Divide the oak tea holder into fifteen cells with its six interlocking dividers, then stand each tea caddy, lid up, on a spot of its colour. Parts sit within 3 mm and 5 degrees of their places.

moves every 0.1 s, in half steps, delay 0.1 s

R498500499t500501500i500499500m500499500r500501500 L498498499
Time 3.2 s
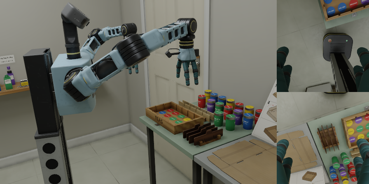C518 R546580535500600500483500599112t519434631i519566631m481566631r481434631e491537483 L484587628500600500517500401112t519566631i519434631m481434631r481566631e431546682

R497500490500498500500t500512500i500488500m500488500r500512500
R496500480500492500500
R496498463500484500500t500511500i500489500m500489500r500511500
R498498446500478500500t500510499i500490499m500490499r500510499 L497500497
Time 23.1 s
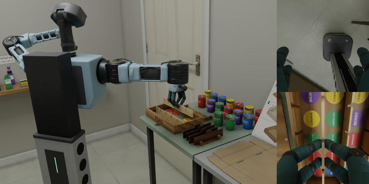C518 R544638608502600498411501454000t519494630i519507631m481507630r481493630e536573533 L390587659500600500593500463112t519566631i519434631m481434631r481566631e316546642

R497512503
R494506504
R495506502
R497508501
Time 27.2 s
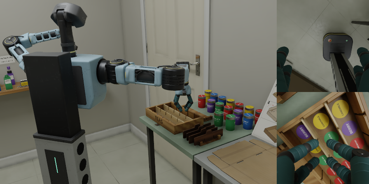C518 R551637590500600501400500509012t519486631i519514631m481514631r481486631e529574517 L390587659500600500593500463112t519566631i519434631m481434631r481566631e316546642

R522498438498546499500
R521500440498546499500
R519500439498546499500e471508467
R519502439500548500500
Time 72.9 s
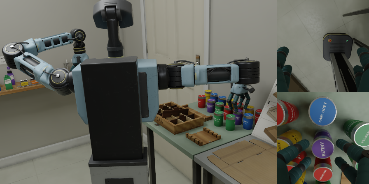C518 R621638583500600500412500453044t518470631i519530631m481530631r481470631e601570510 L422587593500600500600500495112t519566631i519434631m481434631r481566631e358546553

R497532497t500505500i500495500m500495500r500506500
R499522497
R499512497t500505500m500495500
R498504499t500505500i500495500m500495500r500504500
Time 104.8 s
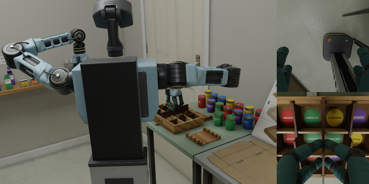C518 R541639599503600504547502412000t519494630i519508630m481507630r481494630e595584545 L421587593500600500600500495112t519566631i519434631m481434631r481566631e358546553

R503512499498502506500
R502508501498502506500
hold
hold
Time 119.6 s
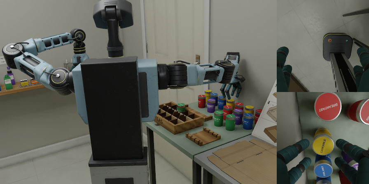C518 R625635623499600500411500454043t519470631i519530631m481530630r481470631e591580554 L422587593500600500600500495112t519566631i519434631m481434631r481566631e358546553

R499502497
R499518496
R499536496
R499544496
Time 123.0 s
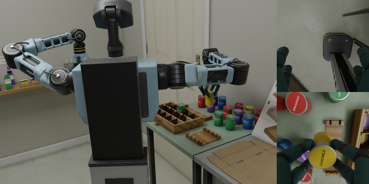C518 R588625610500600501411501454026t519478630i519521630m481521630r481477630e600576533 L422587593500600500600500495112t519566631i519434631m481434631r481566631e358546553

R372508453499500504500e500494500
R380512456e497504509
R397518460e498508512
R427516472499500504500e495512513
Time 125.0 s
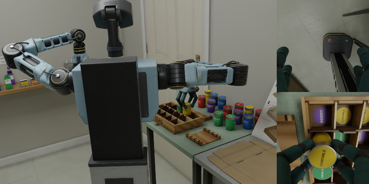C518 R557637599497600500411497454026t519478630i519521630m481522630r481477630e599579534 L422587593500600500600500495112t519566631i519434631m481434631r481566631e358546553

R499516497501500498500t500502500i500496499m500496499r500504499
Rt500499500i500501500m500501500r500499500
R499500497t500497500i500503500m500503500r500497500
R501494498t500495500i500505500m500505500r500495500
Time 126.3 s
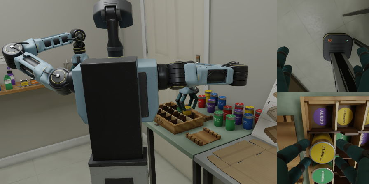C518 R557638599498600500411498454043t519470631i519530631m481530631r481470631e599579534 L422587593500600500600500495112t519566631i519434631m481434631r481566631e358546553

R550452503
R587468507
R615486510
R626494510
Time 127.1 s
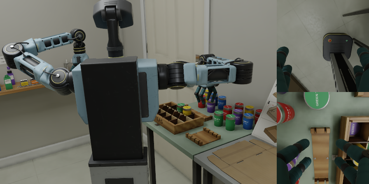C518 R586631602497600500411497454043t519470631i519530631m481530631r481470631e601574526 L422587593500600500600500495112t519566631i519434631m481434631r481566631e358546553

R628502511
R628504511501500496500
R627506512
R623510511
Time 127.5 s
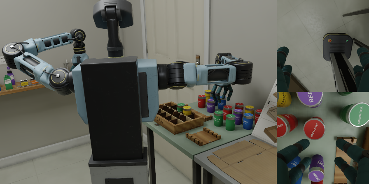C518 R608631604498600500411498454043t519470631i519530631m481530631r481470631e601575528 L422587593500600500600500495112t519566631i519434631m481434631r481566631e358546553

R607514510501500496500e491512544
R585518506
R552512503
R523506502
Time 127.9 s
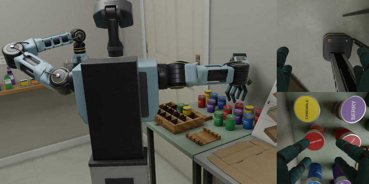C518 R626633605498600501411499454043t519470631i519530631m481530631r481470631e599577534 L422587593500600500600500495112t519566631i519434631m481434631r481566631e358546553

hold
hold
hold
hold
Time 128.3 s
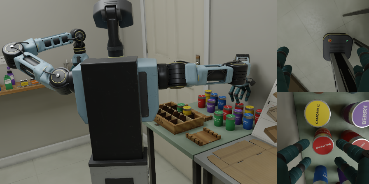C518 R631635606499600501411500454043t519470631i519530631m481530631r481470631e599578536 L422587593500600500600500495112t519566631i519434631m481434631r481566631e358546553

hold
R499520496
R501540496
R501548496
R499540497t500505500i500496501m500495500r500506500
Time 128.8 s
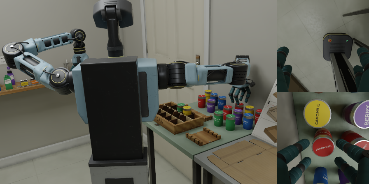C518 R631638606500600501411500454043t519470631i519530631m481530631r481470631e599578536 L422587593500600500600500495112t519566631i519434631m481434631r481566631e358546553

R499526497
R499512497t500505500i500495501m500495500
R499504497t500505500i500495500m500495500r500504500
Rt500506498i500491497m500491497r500510497
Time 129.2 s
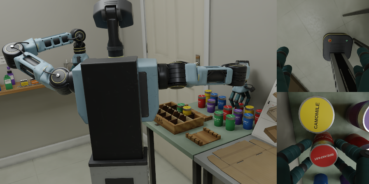C518 R631644606500600501411500454036t519474631i519526632m481525631r481475631e598580537 L422587593500600500600500495112t519566631i519434631m481434631r481566631e358546553

Rt500512496i500482494m500482494r500519494
Rt499512496i500481493m500481493r500519493
Rt499509497i500485495m500485495r500515495
Ri500486496m500486496
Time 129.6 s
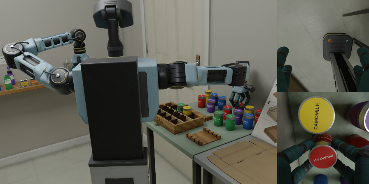C518 R631644606500600501411500454027t519479630i519522630m481521630r481479630e598580537 L422587593500600500600500495112t519566631i519434631m481434631r481566631e358546553

Rt500507498i500487496m500487496r500513496
R497496497i500488496m500488496r500512496
hold
R497496497i500489497m500489497r500511497
Rt499506499
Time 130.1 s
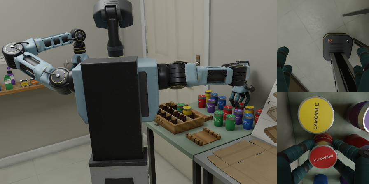C518 R631644606500600501411500454027t519479630i519522630m481521630r481479630e599580536 L422587593500600500600500495112t519566631i519434631m481434631r481566631e358546553

hold
hold
R499470497i500490497m500490497r500510497
R496442499t500505498i500491497m500491497r500509497
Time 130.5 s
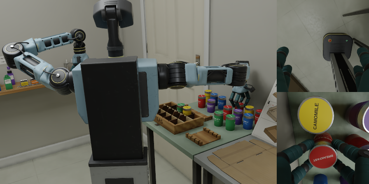C518 R631644606500600501411500454027t519478631i519522630m481521630r481479631e599580536 L422587593500600500600500495112t519566631i519434631m481434631r481566631e358546553

R485410501i500492498m500492498
R466396505t500504499r500508498
R437398510t499505499i500491498m500491498r500510497
R411414513t499507498i500489496m500489496r500512496
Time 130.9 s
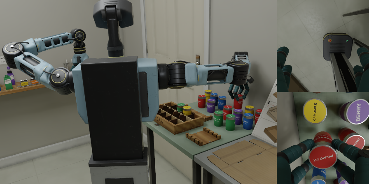C518 R628629606500600501411500454028t519478630i519522630m481521630r481479631e599577535 L422587593500600500600500495112t519566631i519434631m481434631r481566631e358546553

R389434521i500489497
R378450521r500511496
R373464524m500489497
R369474524
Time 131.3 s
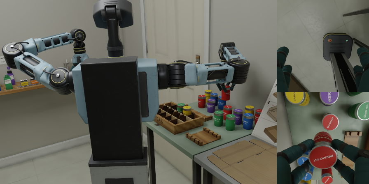C518 R610618610501600501411501454027t519478630i519522630m481521630r481479630e600575534 L422587593500600500600500495112t519566631i519434631m481434631r481566631e358545553

R366482525
R366488525i500488496m500488496r500512496e487506542
R366494525e484508545
R366498525e479510554
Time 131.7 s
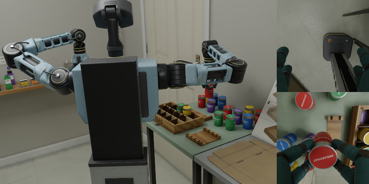C518 R588615614500600501411501454027t519479630i519522630m481521630r481479630e598576539 L422587593500600500600500495112t519566631i519434631m481434631r481566631e358545553

R367500524e475510561
R367500524
R369498524
R371502525
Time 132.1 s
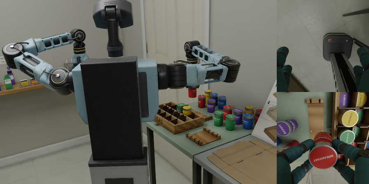C518 R565615619500600501411501454027t519478630i519522630m481521630r481479630e594577548 L422587593500600500600500495112t519566631i519434631m481434631r481566631e358546553

R382522522
R400548518
R437568510
R470574502
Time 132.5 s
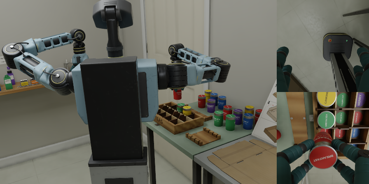C518 R546620623500600501411500454027t519478630i519522630m481521630r481479630e587580559 L421587593500600500600500495112t519566631i519434631m481434631r481566631e358546553

R492552497
R501526496
R501506498
hold
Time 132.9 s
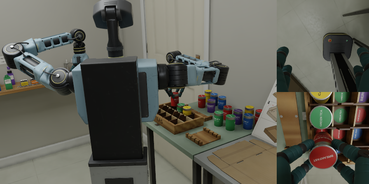C518 R544629624499600501411500454027t519478630i519522630m481521630r481479630e586584560 L422587593500600500600500495112t519566631i519434631m481434631r481566631e358546553

hold
R501498498
hold
R503500497
R503500499
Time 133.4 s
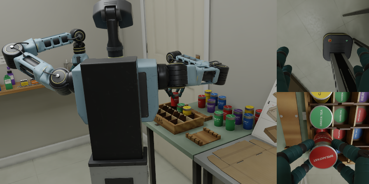C518 R544629624499600501411500454027t519478630i519522630m481521630r481479630e586584560 L421587593500600500600500495112t519566631i519434631m481434631r481566631e358546553

hold
hold
hold
R501520498
R501542498498500499500
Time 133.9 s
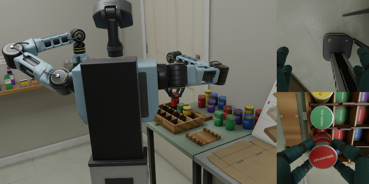C518 R544629624499600501411500454027t519478630i519522630m481521630r481479630e586584560 L421587593500600500600500495112t519566631i519434631m481434631r481566631e358546553

R501560498
R501562498
R501548498
R501532498t500505498i500491497m500491497r500509497
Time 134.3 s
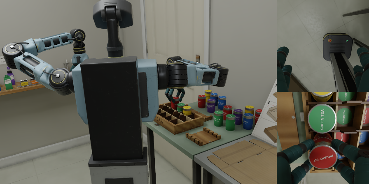C518 R544637624499600500411499454027t519478630i519522630m481521630r481479630e586587560 L421587593500600500600500495112t519566631i519434631m481434631r481566631e358546553

R501516498t500502499i500497499m500497499r500503499
Rt500499500i500501500m500501500r500499500
R499498497t500497500i500503500m500503500r500497500
R499492497t500495500i500505500m500505500r500495500
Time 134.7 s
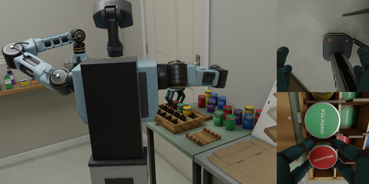C518 R544642624499600500411500454029t519478630i519523630m481522630r481478630e586588559 L421587593500600500600500495112t519566631i519434631m481434631r481566631e358546553

R501482498t500493500i500507500m500507500r500492500
R501476498t499494501m500506501
R501480498t499497501i500503501
R499488497r500498501
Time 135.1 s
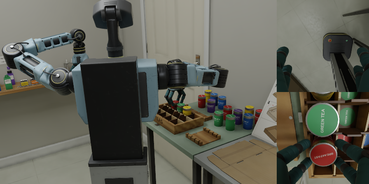C518 R544640624499600500411500454042t519471630i519529630m481528631r481472630e586587559 L421587593500600500600500495112t519566631i519434631m481434631r481566631e358546553

hold
hold
hold
hold
R504476499
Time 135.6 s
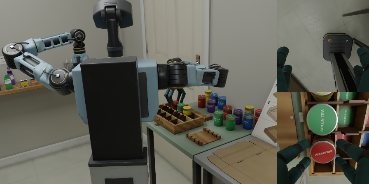C518 R544638624499600500411500454044t518470631i519530631m481530631r481469631e586587559 L421587593500600500600500495112t519566631i519434631m481434631r481566631e358546553

R515458499
R552456503
R592474504
R622490509
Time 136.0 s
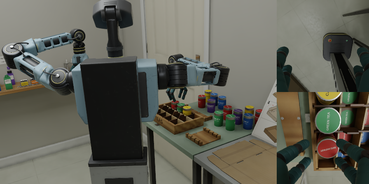C518 R549633624499600500411500454044t518470631i519530631m481530631r481469631e587585559 L421587593500600500600500495112t519566631i519434631m481434631r481566631e358546553

R632496510
R634500511503500499500
R632500510
R632502510
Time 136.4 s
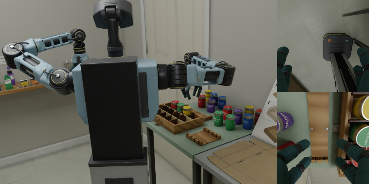C518 R571632626499600501411499454044t518470631i519530631m481530631r481469631e591583553 L422587593500600500600500495112t519566631i519434631m481434631r481566631e358546553

R628506509
R614510508
R591514506
R556510505
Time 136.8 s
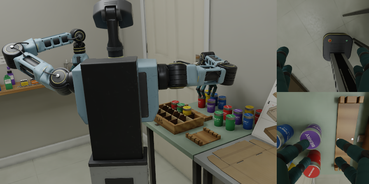C518 R593633628499600501411499454044t518470631i519530631m481530631r481469631e592582551 L422587593500600500600500495112t519566631i519434631m481434631r481566631e358546552

R525506500
hold
hold
hold
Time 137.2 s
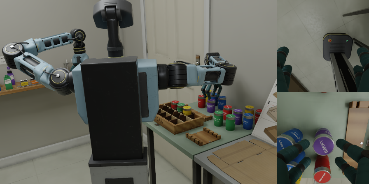C518 R598635629500600501411500454044t518470631i519530631m481530631r481469631e592582552 L422587593500600500600500495112t519566631i519434631m481434631r481566631e358546553

hold
R498498499
R498510499
R497530497
R497544497
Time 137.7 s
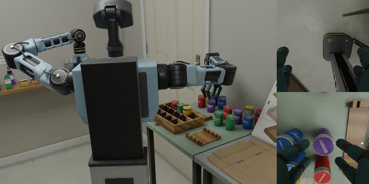C518 R598636629500600501411500454044t518470631i519530631m481530631r481469631e592582552 L422587593500600500600500495112t519566631i519434631m481434631r481566631e358546553

R499544497
R499532497t500505500i500494500m500494500r500506500
R499520497
Rt500505500
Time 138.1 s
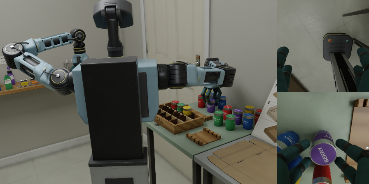C518 R598643629500600501411500454039t518472631i519528631m481528631r481472631e592584552 L422587593500600500600500495112t519566631i519434631m481434631r481566631e358546553

Rm500498500
Rt500506498i500489497m500490497r500510497
Rt500512497i500481494m500482494r500518494
Rt500510497i500484495m500484495r500516495
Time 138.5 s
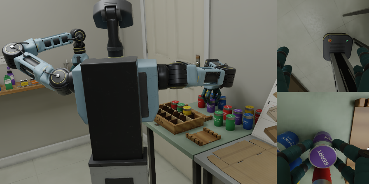C518 R598644629500600501411500454030t518477630i519523631m481523631r481477631e592585552 L422587593500600500600500495112t519566631i519434631m481434631r481566631e358546553

Rt500510497i500485495m500485495r500516495
Ri500484495m500485495r500516495
Ri500485495m500486495r500515495
Rt500508498i500486496m500487496r500514496
Rt500507498i500487496r500513496
Rm500488496
Rr500512496
R497498497
hold
R497494497
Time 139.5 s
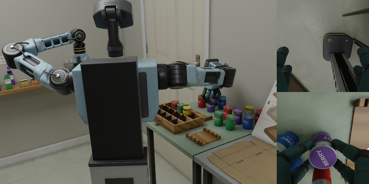C518 R598644629500600501411500454027t519478630i519522631m481521630r481478630e592585552 L422587593500600500600500495112t519566631i519434631m481434631r481566631e358546553

R495472496
R490448492m500487496r500513496
R471422479
R449412463t500508498i500485495m500486496r500515496
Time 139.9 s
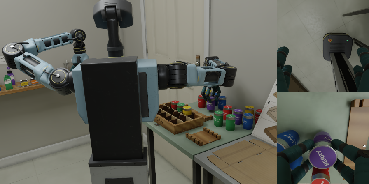C518 R597638628500600501411501454027t519478630i519522631m481521630r481478630e592584551 L422587593500600500600500495112t519566631i519434631m481434631r481566631e358546553

R427414449
R411428439
R400446434
R395460430
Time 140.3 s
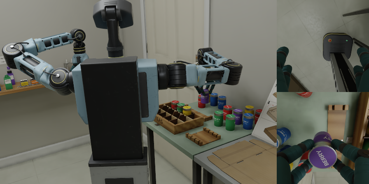C518 R584625620501600502411502454027t519478630i519521631m481521630r481478631e596579545 L422587593500600500600500495112t519566631i519434631m481434631r481566631e358546553

R392474428i500487496m500488496r500513496e512482472
R388484425e507490481
R388492425e504492489
R388498425t499507498i501488496
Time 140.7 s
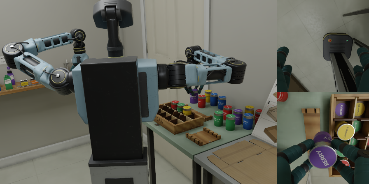C518 R566620608501600502411502454027t519478630i519521631m481521631r481478631e598577539 L422587593500600500600500495112t519566631i519434631m481434631r481566631e358546553

R388500425
R388504425
R388514425
R395526430
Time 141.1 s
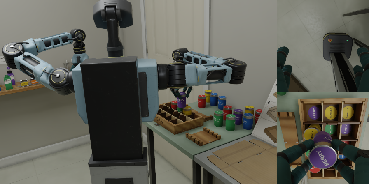C518 R547621596501600502411501454027t518478630i519522631m481521631r481478631e598577539 L422587593500600500600500495112t519566631i519434631m481434631r481566631e358546553

R414542443
R438548459
R466538477
R485520488
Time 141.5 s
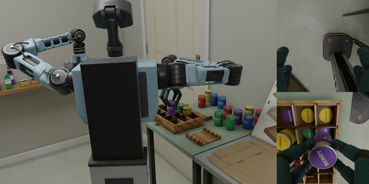C518 R533628587500600501411501454027t518478630i519522631m481521631r481478631e596580543 L421587593500600500600500495112t519566631i519434631m481434631r481566631e358546553

hold
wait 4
R501500498
hold
R501500498
